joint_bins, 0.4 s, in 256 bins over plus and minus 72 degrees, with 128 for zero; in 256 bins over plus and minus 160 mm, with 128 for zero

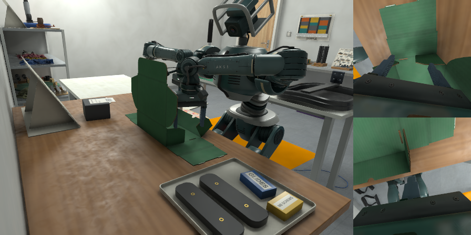R joints 101 32 -90 127 -78 94 -85, 313 -93 87, 0 -8 -100, -1 -100 8, 0. L joints 108 40 -106 100 104 -84 125, 461 167 82, -2 -1 -100, 93 -38 -1, 88. Torso joints 247. Base. Camera 965 807 399, -54 -77 -34, -82 56 3

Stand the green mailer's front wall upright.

129 128 126 118 128 129 118 1 128 128 128 128 128 128 128 208 127 128 128 128
